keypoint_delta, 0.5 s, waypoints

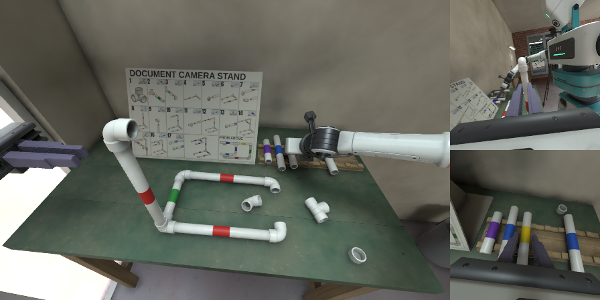R 264 489 497, 6 77 64, 100 0 -9, 36. L -274 233 226, 100 0 -7, -7 0 -100, 12. Base. Head -10 44. Camera 534, 0 69 72, 100 0 0

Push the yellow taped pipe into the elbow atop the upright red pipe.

R502516512535500498463500504 L500500500 B500500500
